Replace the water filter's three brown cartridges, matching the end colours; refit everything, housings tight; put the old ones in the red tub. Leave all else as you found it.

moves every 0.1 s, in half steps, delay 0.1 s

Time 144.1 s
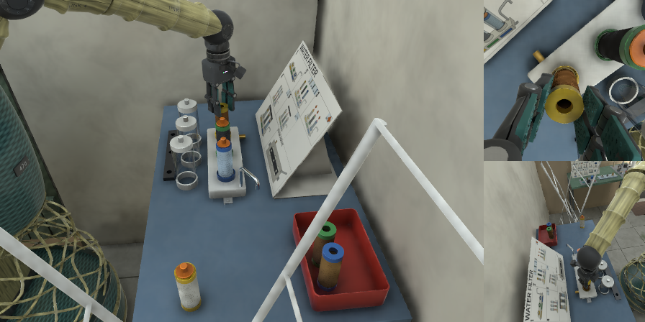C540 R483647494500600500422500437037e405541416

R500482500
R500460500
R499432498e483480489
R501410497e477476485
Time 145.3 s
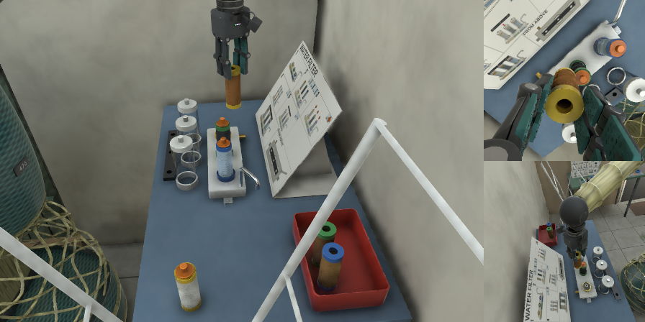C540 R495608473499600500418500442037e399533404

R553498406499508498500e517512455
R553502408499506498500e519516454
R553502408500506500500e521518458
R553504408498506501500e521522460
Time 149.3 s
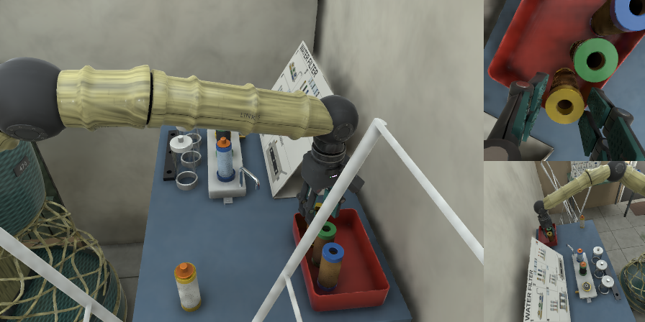C540 R540654394500600500407500464051e425569368

R498494501
R499482503
R496468500
R485456493
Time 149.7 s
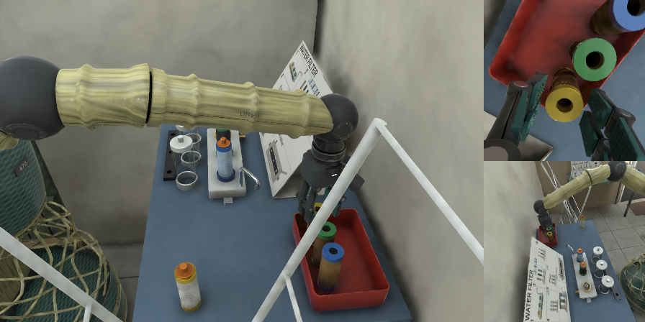C540 R539652394500600500407500464051e425568368

R466450483500498500509
R439460467500496500500
R415476455500494500500e433432433
R404488448500490500500e427438425
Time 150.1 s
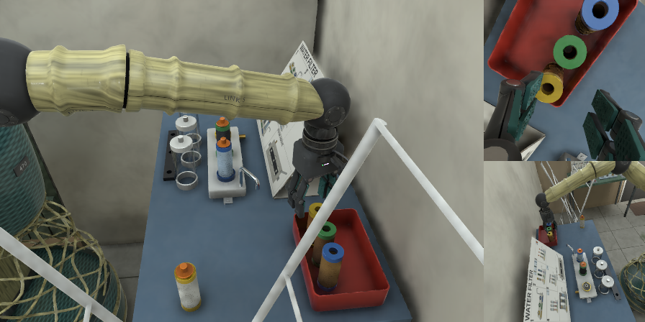C540 R532643390500600500407500462060e418558363

R403496446500488500500e426446427
R404500448501488502500e427454431
R404500448501488502500e428462433
R404502448499486503500e426468433
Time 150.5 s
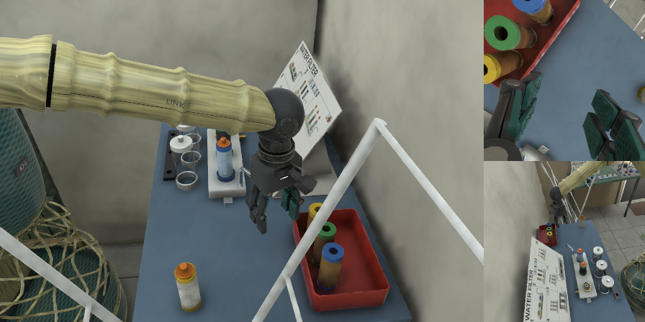C540 R511642379501600500411501455060e401546348

R403504446499486503500
R404504448501486502500
R404502448501488502500e421480437
R408502449498488501500e423486437
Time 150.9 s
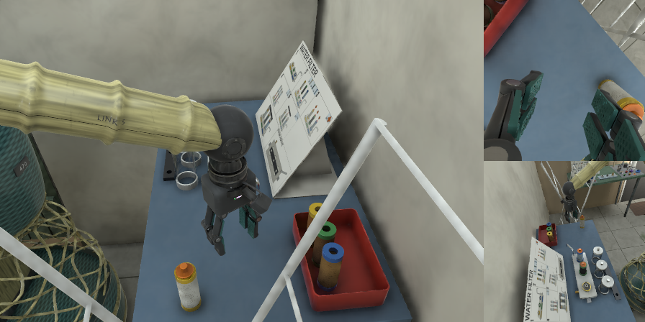C540 R491643367501600500416501446060e384539333

R416504452499488503500
R434504465501490502500
R457502477501492502500
R481500488
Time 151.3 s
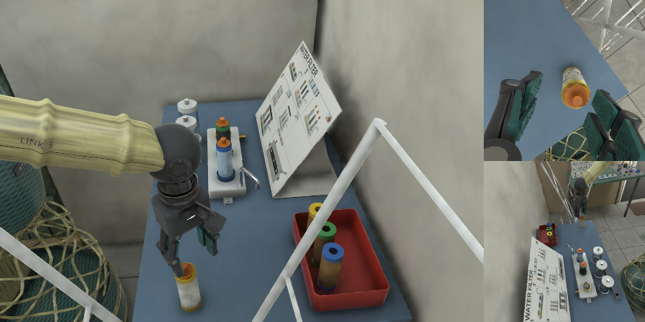C540 R473644357501600501421501439060e369537321

hold
R500498500498500501500
R501498502
R501500502
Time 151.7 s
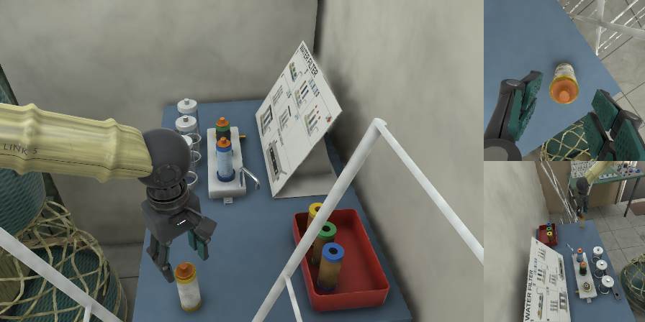C540 R470644356500600500422500438060e366536320

R500512500
R499524498
R500536500e516514496
R500544500e518516496
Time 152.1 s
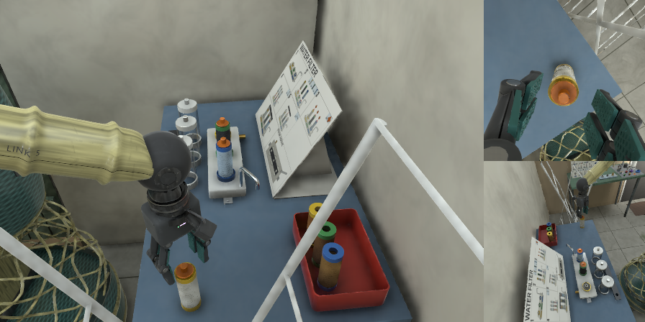C540 R470646356500600500422500438060e367537320

R500540500e516512498
R499526503e511506500
R499510503
hold
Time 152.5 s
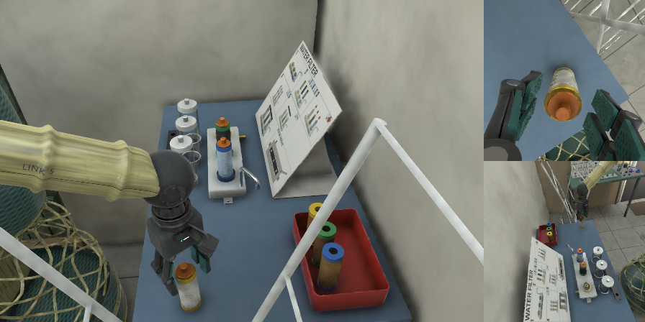C540 R470654356500600500422500438060e371539320

R500500500500500500467
hold
hold
hold
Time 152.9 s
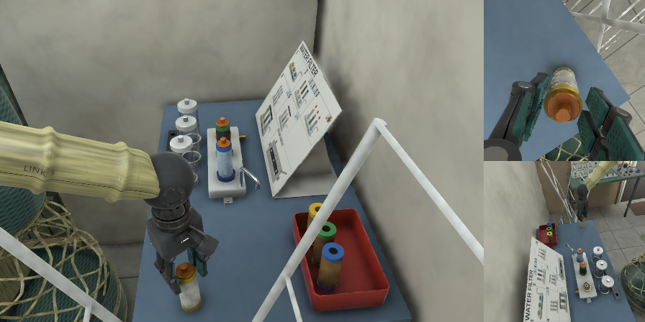C540 R470655356500600500422500438037e371539320

hold
R500488500
R500472500
R500446506
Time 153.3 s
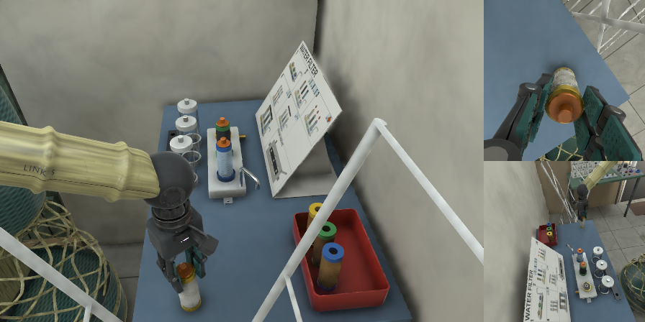C540 R470654356500600500422500438037e371539320

R501422515e475480507
R503410531e478476517
R505412549e488472530
R507424570e499470543
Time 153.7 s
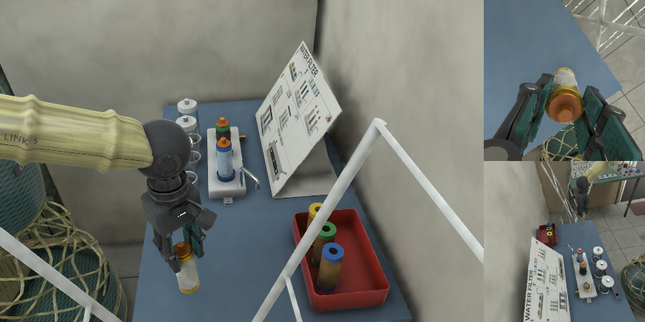C540 R471639359500600500422500438037e366535322

R508438585e510472550
R509452593e516476554
R509464599e522478558
R509474603e524482559
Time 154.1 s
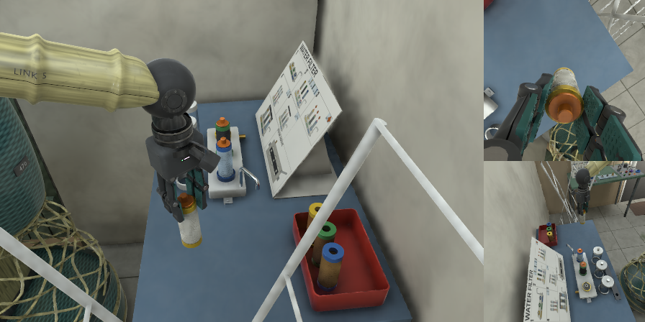C540 R472625376500600500422500438037e367529332

R509478603e527484560
R509482603e527486562
R509482603e528488564
R509482603e528490564
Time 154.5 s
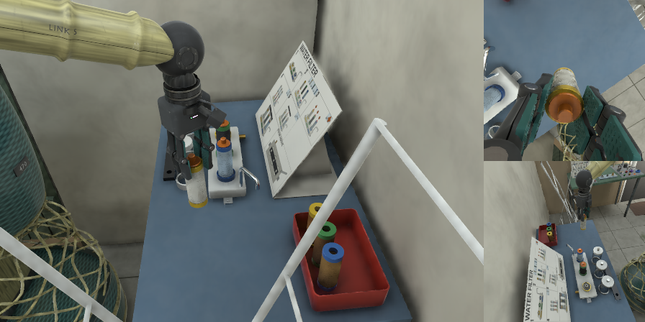C540 R474620398500600499422500438037e373525346

R509480603e526492565
R509480603e525494568
R510480603e525496568
R510482603e526498569
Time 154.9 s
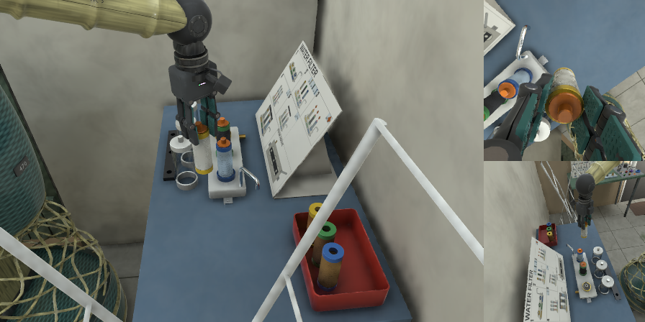C540 R476616421500600500422500438037e378523361

R509482603e526502569
R509482603e524504570
R509480603e523506573
R509482603e523508573
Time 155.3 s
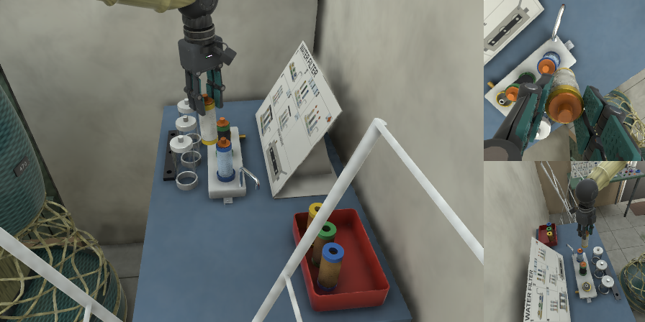C540 R479612444500600500422500438037e384523377

R510482603500500500500e523510575
R511486605e524514576
R509494603e524518576
R508512602e525522574
